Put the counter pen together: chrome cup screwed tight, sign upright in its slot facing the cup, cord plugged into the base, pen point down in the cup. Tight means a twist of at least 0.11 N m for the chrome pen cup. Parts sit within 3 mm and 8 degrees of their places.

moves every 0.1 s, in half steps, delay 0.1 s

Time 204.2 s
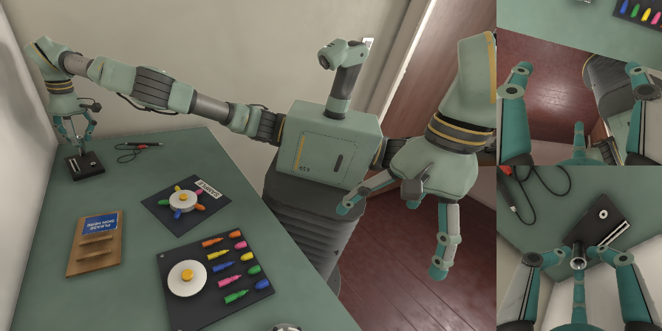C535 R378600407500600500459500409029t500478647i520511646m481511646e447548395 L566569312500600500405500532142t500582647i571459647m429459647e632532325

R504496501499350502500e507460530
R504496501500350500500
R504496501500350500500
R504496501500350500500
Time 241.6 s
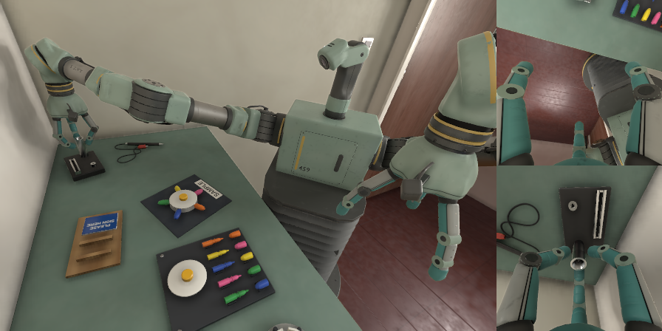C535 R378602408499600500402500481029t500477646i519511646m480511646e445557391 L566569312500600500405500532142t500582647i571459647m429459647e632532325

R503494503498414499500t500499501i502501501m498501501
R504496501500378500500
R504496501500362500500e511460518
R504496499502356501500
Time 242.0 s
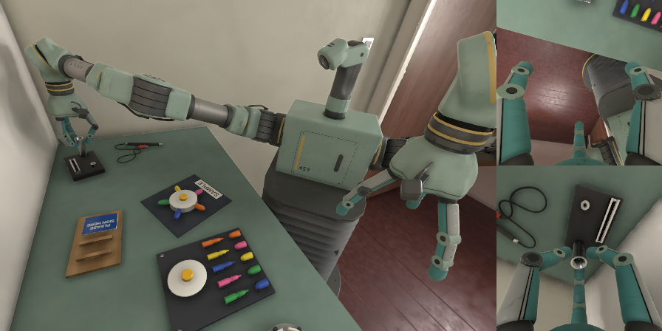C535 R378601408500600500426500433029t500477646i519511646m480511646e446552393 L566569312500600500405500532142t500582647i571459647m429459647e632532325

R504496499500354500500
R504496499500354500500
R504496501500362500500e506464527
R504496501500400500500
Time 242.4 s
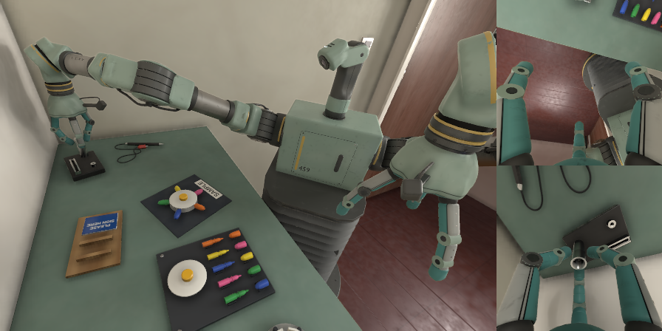C535 R378601408501600500487500401029t500477646i519511647m480511646e447545397 L566569312500600500405500532142t500582647i571459647m429459647e632532325

R504496501499442502500
hold
Rt500504500i496498500m503498500
R502496501m504498500
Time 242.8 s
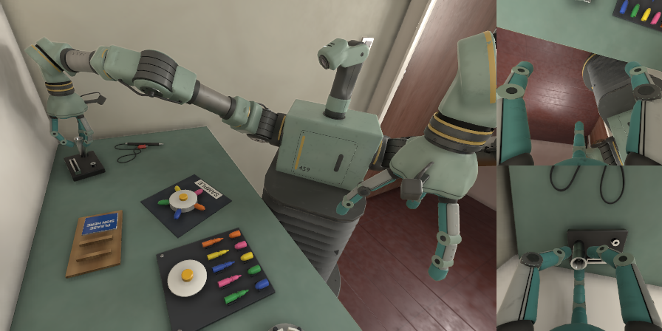C535 R378601408500600500522500402028t500478646i519511647m481511646e448542398 L566569312500600500405500532142t500582647i571459647m429459647e632532325

Rt500505500i496497500m504498500
Rt500505500i496497500m504498500
Rt500499500i496497500m504498500
Ri499500500m504498500
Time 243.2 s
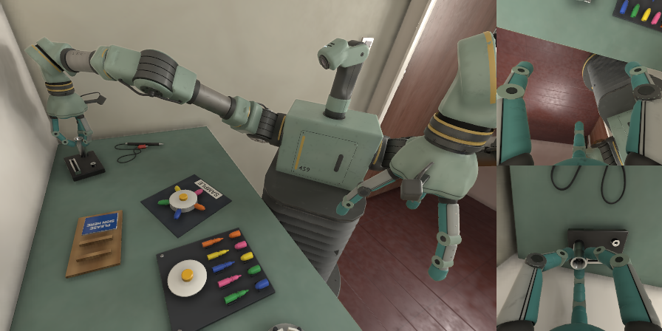C535 R378601408500600500521500402019t500481647i515508647m485509647e448542399 L566569312500600500405500532142t500582647i571459647m429459647e632532325

Rt500504499i496498498m503498499
Rt500509497i491495495m508495496
R503496503500506500500t500510496i489494494m509495494
R504496501500540500500
R502496501500576500500m509495495
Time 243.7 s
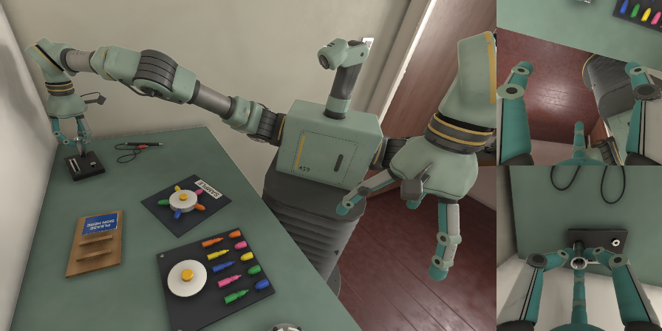C535 R378601408500600500517500401017t500483646i514508647m486509646e448543398 L566569312500600500405500532142t500582647i571459647m429459647e632532325

R502496501500608500500
R502496501500622500500
R502496501500626500500i488497495m507493496e489538482
R502496501500622500500t500509496i485497493m507491495
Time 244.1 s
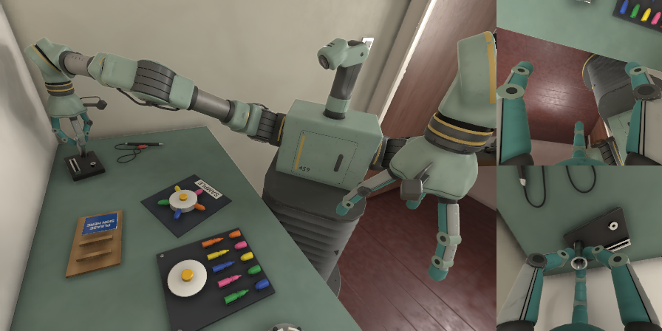C535 R378601408500600500457500410017t500483646i516505647m488511646e446548394 L566569312500600500405500532142t500582647i571459647m429459647e632532325

R502496501500598500500t500510496i483497493m507489495
R501496503500568500500t500511495i482499492m508487494
R501496503500538500500i482501493m507485494
Ri482502493m505484494
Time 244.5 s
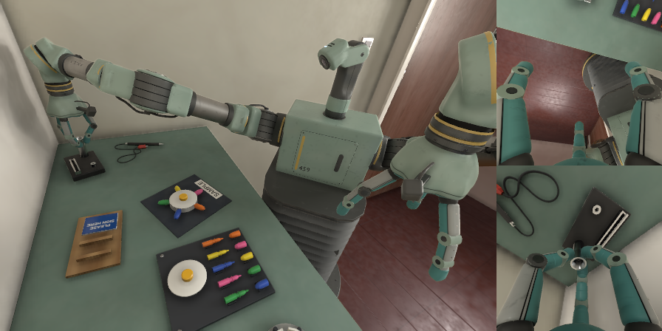C535 R378601408500600500422500437016t500483646i515503646m490512645e445552393 L566569312500600500405500532142t500582647i571459647m429459647e632532325

Rt500512495i481503493m505483494
hold
Ri481504492m505482493
hold
R501496503499510502500t501514493i478502490m508481491
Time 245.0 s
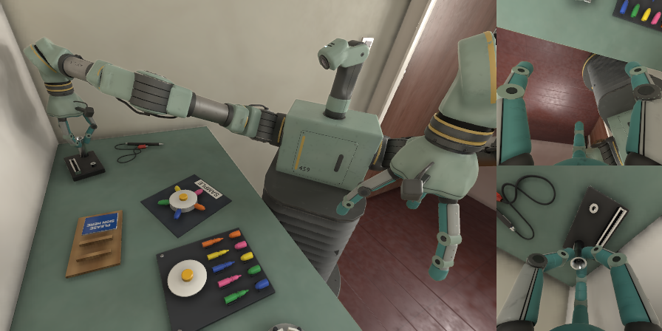C535 R378601408500600500420500439016t500483647i514505646m488510646e445552393 L566569312500600500405500532142t500582647i571459647m429459647e632532325

R501496503499524502500t501515492i477501489m509481490
R503496503500536500500t501515492m509481490
R501496503500540500500t501515492i477502489m509480490
R501496503500532500500t501515493i478502490m508480491
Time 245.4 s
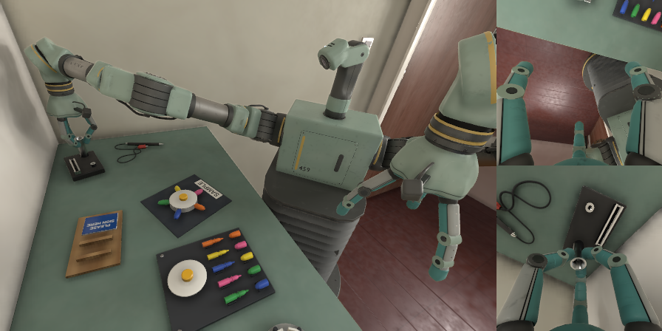C535 R378601407500600500413500451015t500484646i513505646m487511646e445554392 L566569312500600500405500532142t500582647i571459647m429459647e632532325

hold
R503496505500510500500
Rt501516492i485496492m509479490
hold
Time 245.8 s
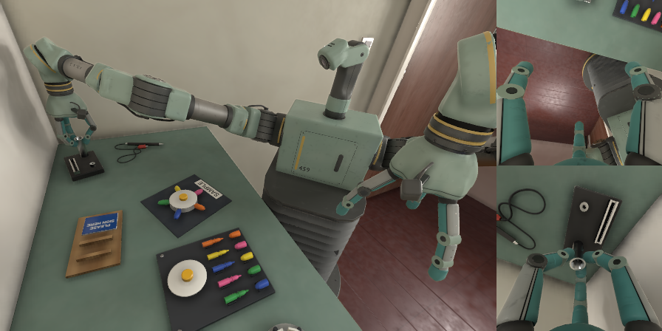C535 R377601407500600500409500459015t500483647i509511645m488511646e445554392 L566569312500600500405500532142t500582647i571459647m429459647e632532325

hold
Rt501512495i489497495m509485493
Rt500494503i506505504m493493502
Rt500470506i530516507m473510506
Rt500449504i551526504m451525504
Rt500448498i553525497m452530499
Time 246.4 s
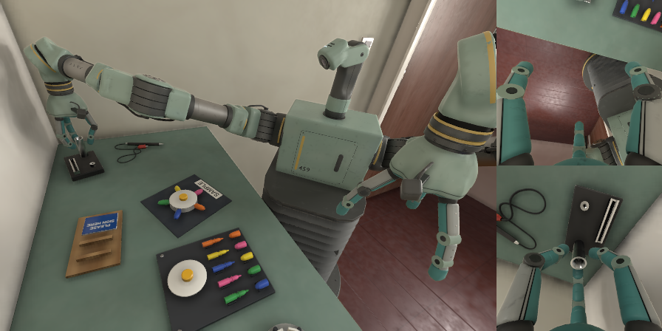C535 R378601408500600500409500459094t500443653i546530653m453526653e445554392 L566569312500600500405500532142t500582647i571459647m429459647e632532325

Rt500469495m467521494
Rt500484494m484510494
Rt500491497
hold
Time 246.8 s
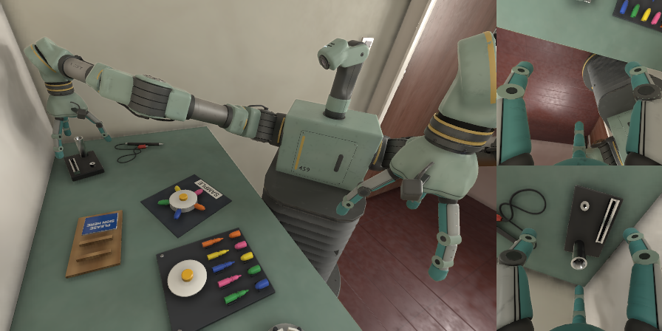C535 R378601408500600500409500459142t500419647i570541647m430540647e445554392 L566569312500600500405500532142t500582647i571459647m429459647e632532325

hold
R504478501t500513500i494496500m507496500
R504458499t500514500i490494500m511494500
R506434494500498500500t500511499i491495499m510494500
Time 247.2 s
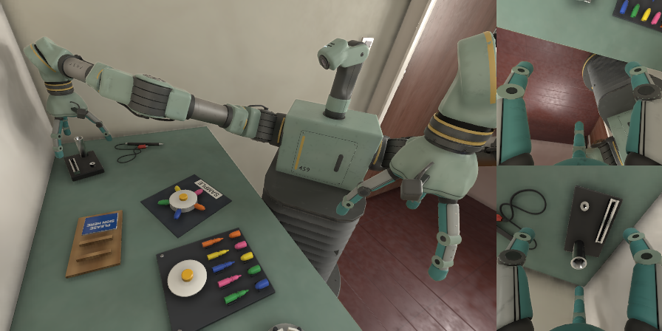C535 R378599408500600500409500459131t500427647i564537647m436537647e445553393 L566569312500600500405500532142t500582647i571459647m429459647e632532325

R512428483499492502500t500507499i492495499m509495499
R528450454499480502500t500506500i491495500m510494500
R544482424499468502500t500505500i490494500m510494500
R559510399500458500500t500506500i490494500m511494500e559494412
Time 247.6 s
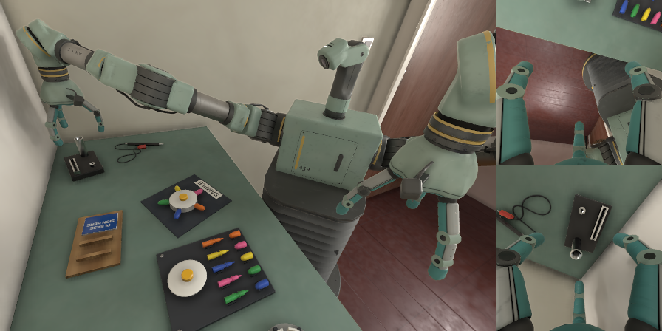C535 R381591402500600499412499452107t500436647i553530647m449530647e448548391 L566568312500600500405500532142t500582647i571459647m429459647e632532325

R563526388502454501500t500507500i490494500m510494500e566502404
R565530387500452500500t500508500i490494500m510494500
R565532387500450500500t500508500i490494498m510494496
R568532386500450500500t500509500i491495495m504498500
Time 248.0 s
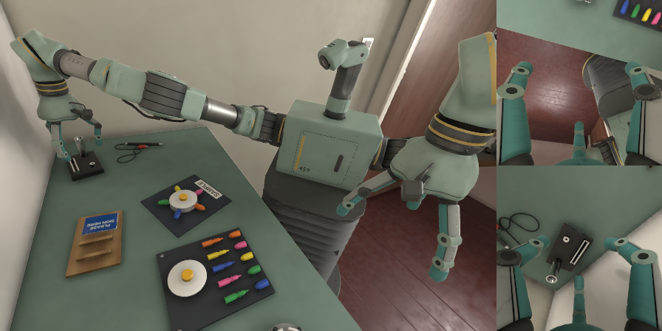C535 R390596384499600500428499431081t500445647i540523646m461522646e459548376 L566569312500600500405500532142t500582647i571459647m429459647e632532325

R568532384500450500500t500509500i496498498m504498497
R569532382500452500500t500510497i498499497m502499497
R569532382500452500500t500501500i497498499m504498499
R569532382500452500500t500506500i491495497m509495497
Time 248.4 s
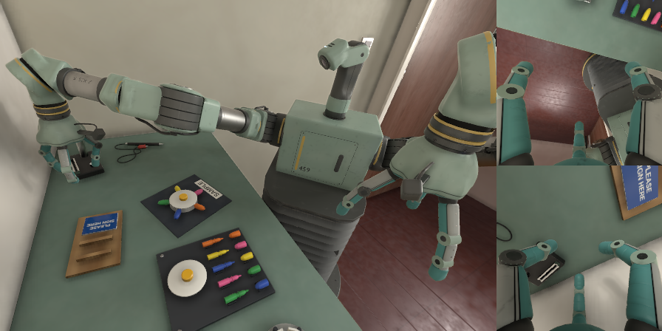C535 R401602365499600500449500414067t500455645i535520642m465520643e471551364 L566569312500600500405500532142t500582647i571459647m429459647e632532325

R568532384500452500500t500503500i498499500m501499500e561520451
R566530391500454500500t500509498i495497499m506497498
R559526404500460500500t500512497i490494497m509494497
R546520425500468500500t500513496i487493495m513493495
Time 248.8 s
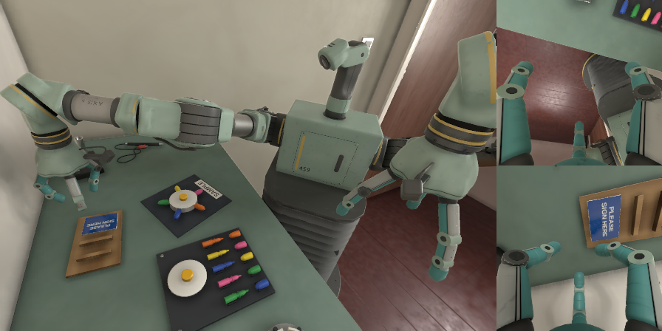C535 R411607347499600500472500404049t500464644i527516641m473516641e481554357 L566569312500600500405500532142t500582647i571459647m429459647e632532325

R533514446500476500500t500495501i505503501m495503501
R519506468t500491499i512507503m488507503
R511502485
hold
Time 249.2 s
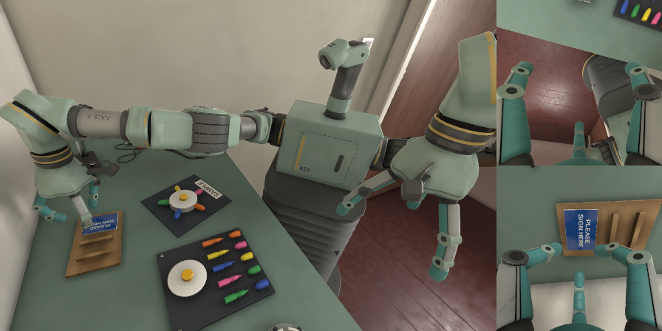C535 R415609340499600500483500401061t500460642i533519642m467519642e484556355 L566569312500600500405500532142t500582647i571459647m429459647e632532325

hold
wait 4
R501496504
hold
hold
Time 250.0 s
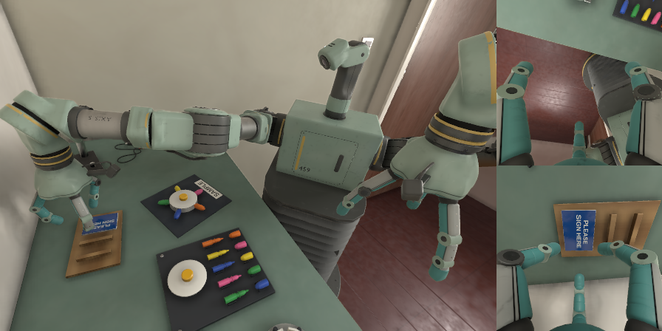C535 R415609340500600500483500402063t500460642i534520642m466520642e484556355 L566569312500600500405500532142t500582647i571459647m429459647e632532325

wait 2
R501510503498498499500
R501524503
R501530503
R501528503
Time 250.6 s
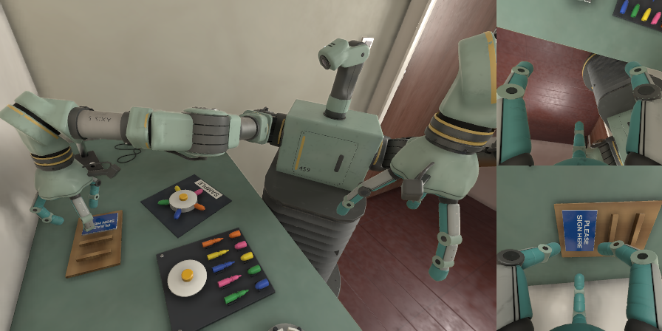C535 R415612340500600499483499401063t500460642i534520642m466520642e484557354 L566569312500600500405500532142t500582647i571459647m429459647e632532325

R501522503
R501518503500500500500
R503512503
Rt500502498i497498495m503498495
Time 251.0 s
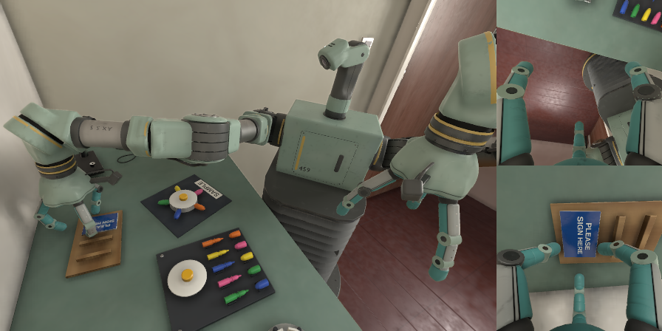C535 R415616340500600500484500401063t500460642i534520642m466520642e484559353 L566569312500600500405500532142t500582647i571459647m429459647e632532325

R502504501t500505495i497498496m503498496
R502504501t500505498i495497499m505497499
Rt500509497i491495498m509495498
Rt500506498i492495498
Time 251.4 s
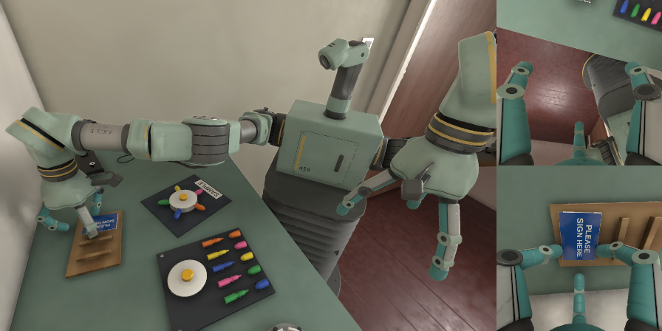C535 R415617340500600500484500401054t500465639i530518639m470517639e484560353 L566569312500600500405500532142t500582647i571459647m429459647e632532325

Rt500502499i497497499m502499499
Rt500502500i497495499
Rt500504499i496494497m500500499
Rt500506497i495494497m503498498
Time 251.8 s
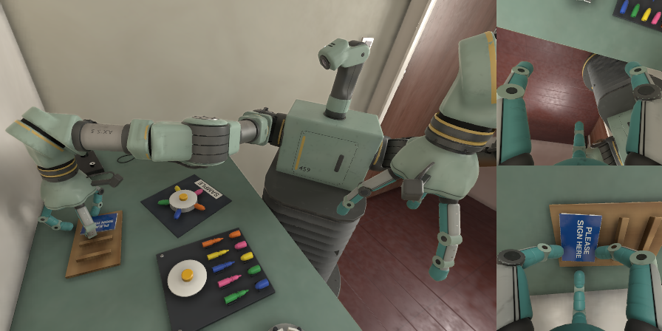C535 R415616340500600500484500401049t500465638i528519639m475515637e484560353 L566569312500600500405500532142t500582647i571459647m429459647e632532325

Rt500508495i494493495m504498497
Ri493492495m504498497
R501494503t500505497i496492497m499500500
R501488503t500503499i499493499m496502502
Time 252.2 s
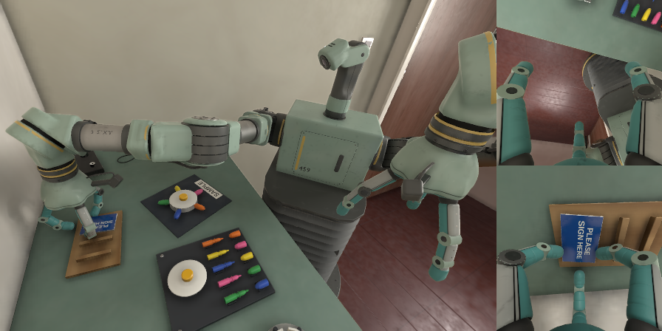C535 R415617340500600500484500401046t500466637i528520637m479513634e484560353 L566569312500600500405500532142t500582647i571459647m429459647e632532325

R501482503t500503499i500494499m494503502
R502478501t500503499i501495499
R502472501t500502499i500497499m496502501
R502462501m497502501
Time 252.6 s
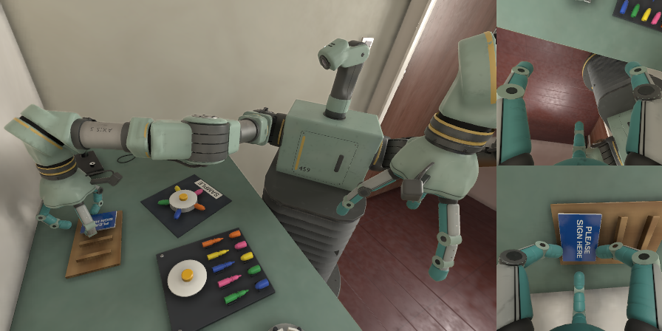C535 R415614340500600500484500401052t500465637i531518638m473515636e484559354 L566569312500600500405500532142t500582647i571459647m429459647e632532325

R501452503t500501500i499499500
R501446503
R503444503i498498499
R503450503t500502499i496497498m502499499
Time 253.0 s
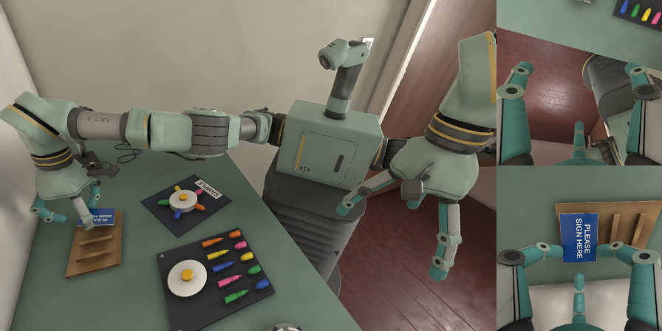C535 R415608340500600500483500401053t500465637i531518638m471517637e483554355 L566569312500600500405500532142t500582647i571459647m429459647e632532325

R504460501t500500499i500500499m499501499e491478514
R501474503
R502486501
Rt500499500
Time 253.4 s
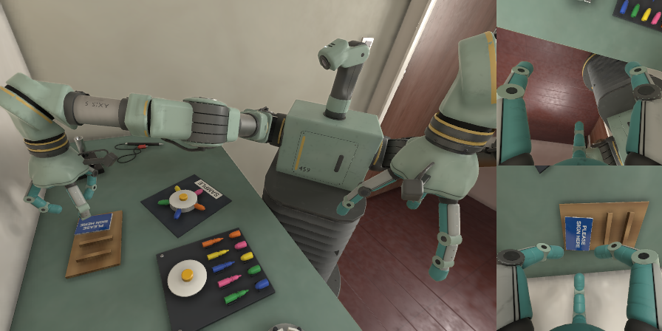C535 R415602340500600500484500401053t500466636i530517636m470517636e483551357 L566569312500600500405500532142t500582647i571459647m429459647e632532325

hold
hold
R501514503500502500500t500497505i504503506m495502506
R501530504500504500500t500496505
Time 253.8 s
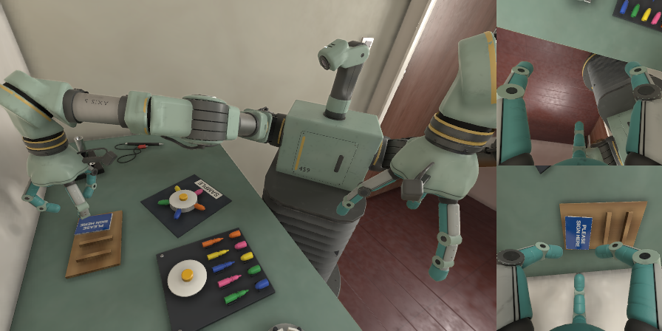C535 R415602340500600500483500401056t500464637i531518638m469518638e483551357 L566569312500600500405500532142t500582647i571459647m429459647e632532325

R502548507500508500500t500497504i503502504
R500554506500508500500
R503548505
R501540503500504500500
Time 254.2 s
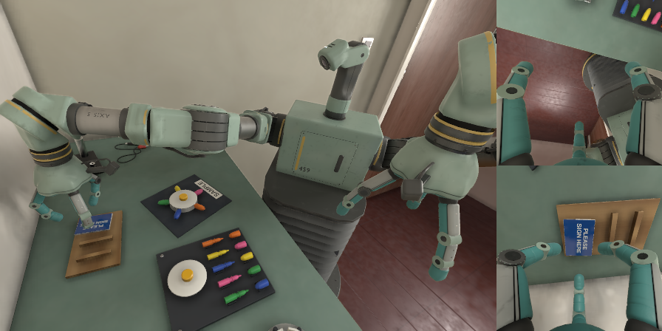C535 R414610341500600500480500402063t500461642i534520642m465520642e483556355 L566569312500600500405500532142t500582647i571459647m429459647e632532325

R503530503t500499500
R501524503t500501499i497498496m503499496
R501516503t500503499i498499500m502499500
R501512503t500505498i495497499m506497499
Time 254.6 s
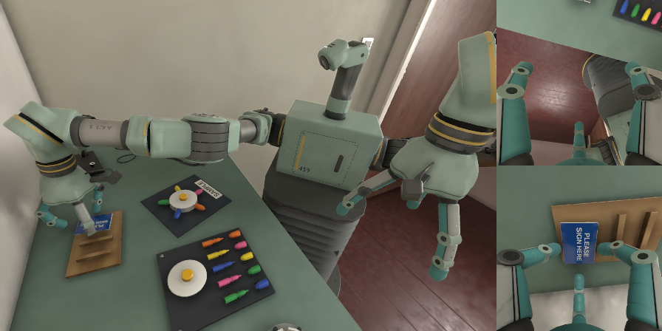C535 R414615341500600500479500402059t500463641i532519641m467519641e484559353 L566569312500600500405500532142t500582647i571459647m429459647e632532325

Rt500501498i500500499m501500500
R503502503t500501500i497498498m504498498
R501498504500498500500t500502501i496498498m504498498
R499496510500496500500t500502500m504498498
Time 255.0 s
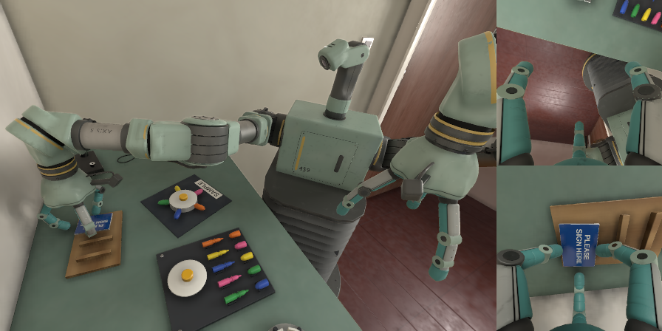C535 R415616341500600500479500402053t500465640i530518639m471517639e484560353 L566569312500600500405500532142t500582647i571459647m429459647e632532325

R495496515500494500500t500502499i496497498m503498498
R494498519500494500500t500503498
R493496521500492500500t500503498i496497497m502499498
R495498522499492502500t500504498i495496497m502499498
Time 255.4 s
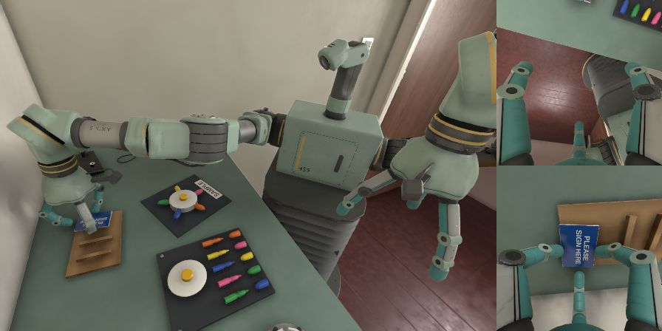C535 R413616343501600500482500402049t500465639i528518638m474515637e483559354 L566569312500600500405500532142t500582647i571459647m429459647e632532325

R495498522i496496497
R496498518499494502500t500503498i499496498m499500499
R498498512500496500500t500502498i501496498m498501500
R499498508t500501499i501497499m497502501
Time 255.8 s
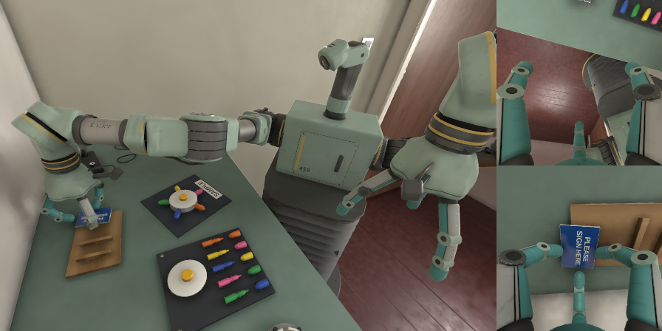C535 R412616346500600500486500401050t500465638i529518637m474515636e483559354 L566569312500600500405500532142t500582647i571459647m429459647e632532325

Rm497502501
Rt500501500i500499500
R501496503m498501500
hold
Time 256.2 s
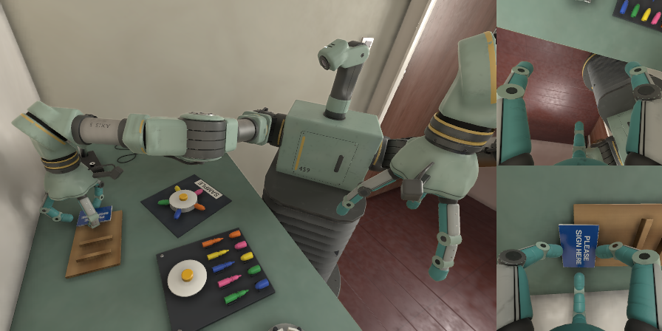C535 R412616346500600500486500401053t500465638i530518637m471517636e482559354 L566569312500600500405500532142t500582647i571459647m429459647e632532325

Rt500500499
hold
R501494503t500500501
R501492503t500500501i500501500
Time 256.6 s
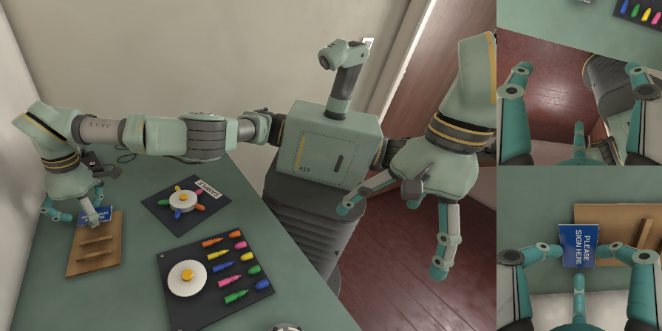C535 R412616346500600500486500401054t500464638i530517637m471517636e482558354 L566569312500600500405500532142t500582647i571459647m429459647e632532325

R501488503t500498502i501501502m499501502
R502488501t500494507i507504509m493504509
R504480501t500487508i514508509m486508510
R504466501t500484505i515508506m485509507
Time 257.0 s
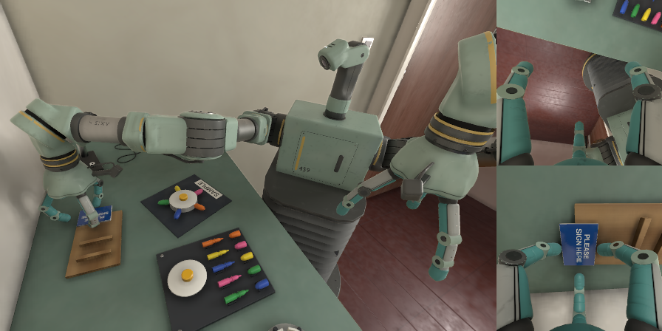C535 R412615346500600500486500401070t500457645i538522645m463521644e482558355 L566569312500600500405500532142t500582647i571459647m429459647e632532325

R503460505500496500500m489506502e496474511
R503462509500488500500t500495500
R502474520500476500500t500498500
R503482528502466501500
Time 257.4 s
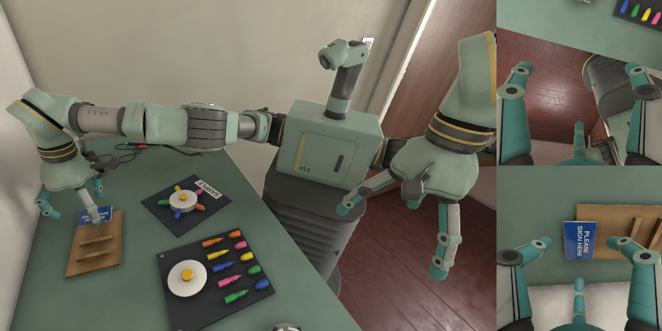C535 R412609347500600500491500400093t500446647i547527647m453527646e482553357 L566569312500600500405500532142t500582647i571459647m429459647e632532325

R503488535502456501500
R504488537502450501500
R504490537502450501500
R504490537502452501500
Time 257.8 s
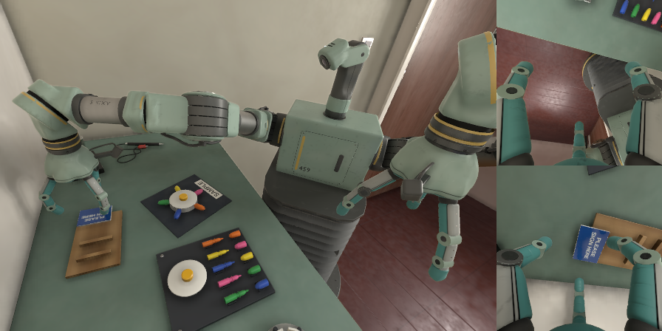C535 R413608353500600501516501401093t500445647i548527647m453527646e483548358 L566569312500600500405500532142t500582647i571459647m429459647e632532325

R504492531502460501500
R504492525502470501500
R503494516502480501500
R503494509500488500500
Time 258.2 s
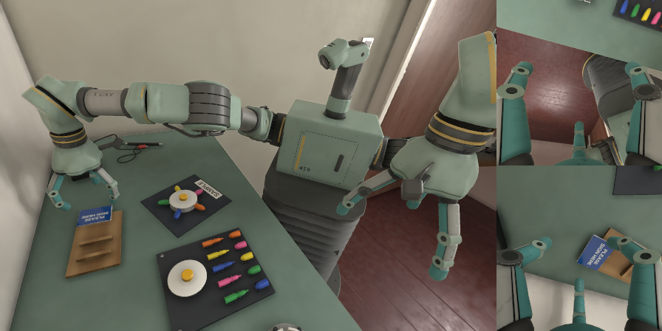C535 R413607357499600502536502407093t500445647i548527647m453527646e484545360 L566569312500600500405500532142t500582647i571459647m429459647e632532325

R503496505500494500500
hold
hold
hold
R501510503
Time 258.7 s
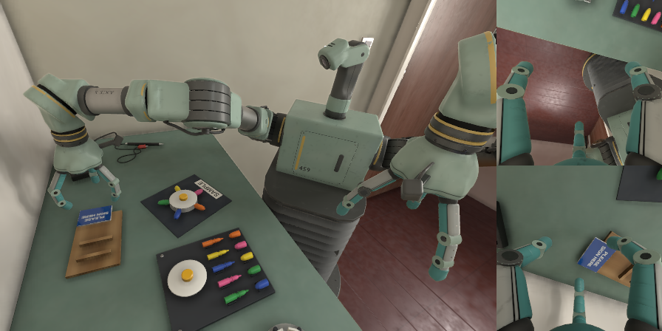C535 R413607357499600502537502407093t500445647i548527647m453527646e484544360 L566569312500600500405500532142t500582647i571459647m429459647e632532325

R501522504502498501500e495512496
R501532504
R501532504m501500500
R501530504t500504500i495497500m506497500
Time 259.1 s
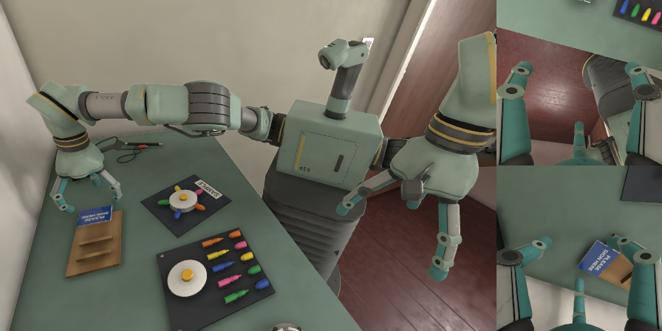C535 R413612358499600503538503408093t500445647i548527647m453527646e483546360 L566569312500600500405500532142t500582647i571459647m429459647e632532325

R503526503t500502500i498499500m502499500
R504518501t500504500i496498500m504497500
Rt500499500i501500500m499500500
Rt500499500m499501500
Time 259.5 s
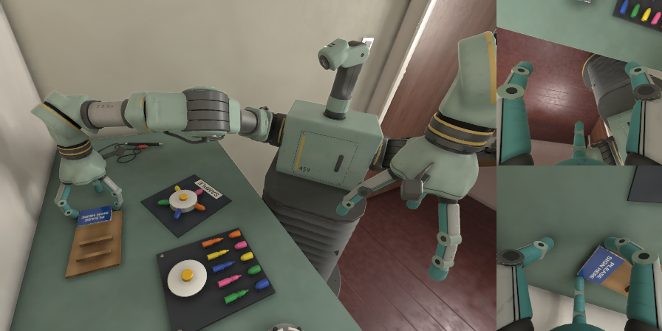C535 R413616358499600503538503408087t500448647i545526647m456525646e483548358 L566569312500600500405500532142t500582647i571459647m429459647e632532325

Ri501501500
R501498503t500504500i496498500m504498500
Rt500505500
Rt500505500i496498500m504497500
Rt500505500i496498500m504497500
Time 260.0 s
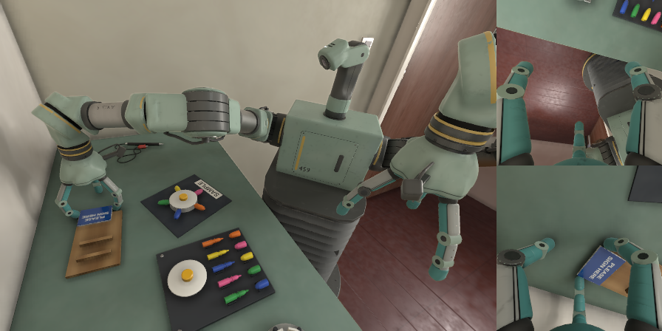C535 R413616358499600503538503408081t500451647i543524647m458524646e483548358 L566569312500600500405500532142t500582647i571459647m429459647e632532325

Rt500502500m503498500
R502496501t500504499i492496499m508496499
Rt500507499i488494498m512494498
Ri488494498
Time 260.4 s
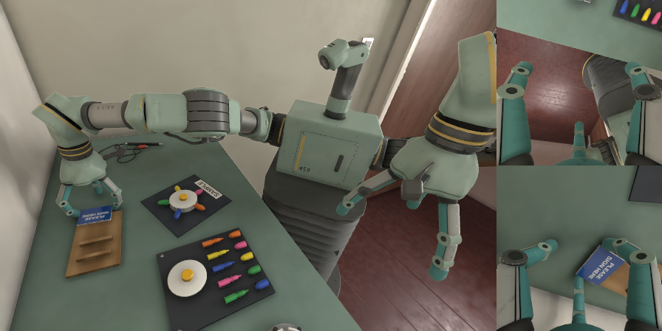C535 R413616358499600503538503408074t500458646i541522647m459521646e483548358 L566569312500600500405500532142t500582647i571459647m429459647e632532325

Rt500498501i497500500m503501500
Ri496502500m503503500
hold
Rt500499500i495502500m505502500
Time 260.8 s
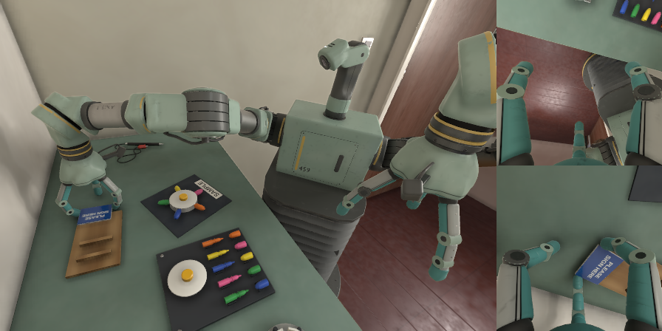C535 R413616358499600503538503408075t500456647i541522647m459522646e483548358 L566569312500600500405500532142t500582647i571459647m429459647e632532325

Ri494501500m506501500
hold
Ri493499499m507500500
R501490503m508499500
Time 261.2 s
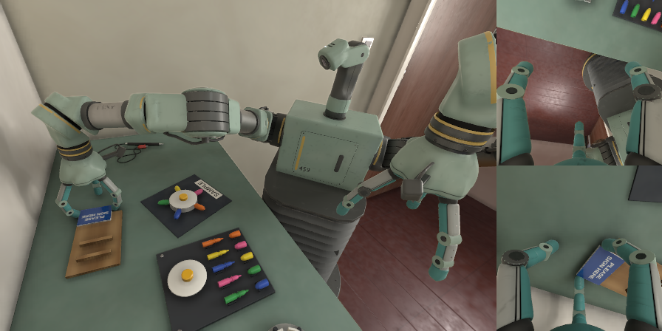C535 R413616358499600503538503408077t500456647i541524647m459524647e483548358 L566569312500600500405500532142t500582647i571459647m429459647e632532325

R501470503i492498499
R511446499497498497500i492498499m509498499 L497492503499502502500t500493500i494503500m506503500
R529420495490496492500i491498499 L482480509501506504500t500488500i489506500m511506500
R554406491481494487500m510497499 L463462515499510508500t500489500i490506500m510506500
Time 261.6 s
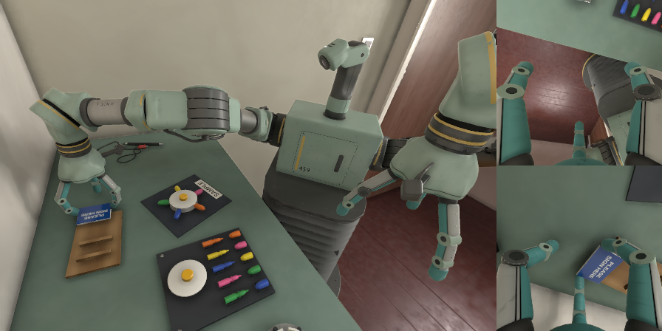C535 R413611358500600502539502408076t500456647i541523647m459524647e484544360 L566568312500600500405500533139t500577647i567461647m433461647e631531325

R579398484472494482500i490498499m510497499 L444446522500514513500t500491500i491506500m509506500
R597398480465492478500m511497499e549404550 L430434525501518515500t500494500i491506500m509506500
R609398477461490477500i489497499 L423428527501520517500t500495500i490506500m510505500
R611398476460490476500m512497499 L421426528501522517500t500495500i490505500m510505500
